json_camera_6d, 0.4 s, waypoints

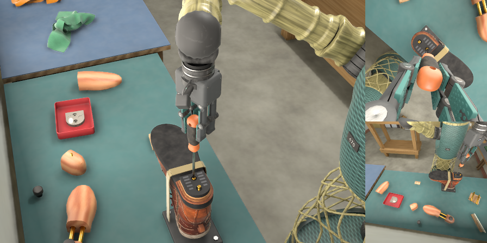R 34 8 1016, 2 72 69, -74 -46 50, 29. Camera 1078, 0 -74 -68
{"arm": {"position": [0.034, 0.008, 1.016], "rotation": [-0.675, 0.521, -0.523, -0.738, -0.455, 0.498], "gripper": 0.029}}

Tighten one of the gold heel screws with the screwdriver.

{"arm": {"position": [0.038, 0.017, 1.018], "rotation": [-0.938, 0.260, -0.231, -0.346, -0.636, 0.690], "gripper": 0.000}}
